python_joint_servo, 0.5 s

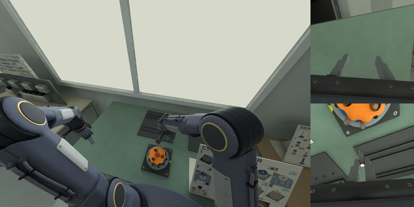R joints -49 48 -15 99 -30 39 76, 456 38 137, 29 -7 -96, 28 96 1, 11. L joints 23 7 -27 107 -13 51 -58, 278 500 181, 0 0 -100, 26 97 0, 60. Torso joints 589. Base. Camera 54 24 762, 73 19 -65, 25 -97 0
right.servo_j([-0.859, 0.841, -0.264, 1.733, -0.515, 0.680, 1.329])
right.gripper.move(0.011)
left.servo_j([0.403, 0.121, -0.472, 1.876, -0.220, 0.897, -1.011])
left.gripper.move(0.060)
torso.move(0.589)
base.move(0.000, 0.000, 0.000)

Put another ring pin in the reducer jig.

right.servo_j([-1.029, 0.897, -0.241, 1.736, -0.482, 0.705, 1.475])
right.gripper.move(0.000)
left.servo_j([0.402, 0.121, -0.472, 1.876, -0.220, 0.897, -1.009])
base.move(0.000, 0.000, 0.001)
